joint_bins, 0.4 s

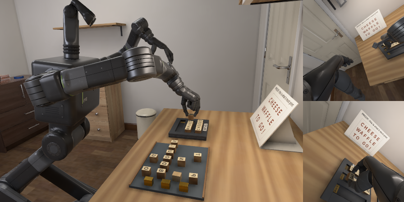R joints 112 -1 -106 83 -113 79 -81, 548 88 65, 0 0 -100, 98 -18 0, 10, tips 15 29 124, 16 63 125, 7 45 63, -10 43 56, -22 42 51. L joints 124 76 -70 123 92 -99 47, 390 320 282, 0 0 -100, -100 0 0, 96, tips 15 12 123, 21 -106 124, 4 -106 125, -13 -107 122, -28 -104 102. Torso joints 191. Base. Camera 508 -850 406, -14 95 -28, 99 14 -5

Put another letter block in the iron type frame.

122 128 123 129 121 123 131 0 128 128 128 128 128 128 128 128 128 128 128 128 128 128 128 128 128 128 128 128 128 128 255 128 128 128 128 128 128 128 128 128 128 128 128 128 128 128 128 128 128 128
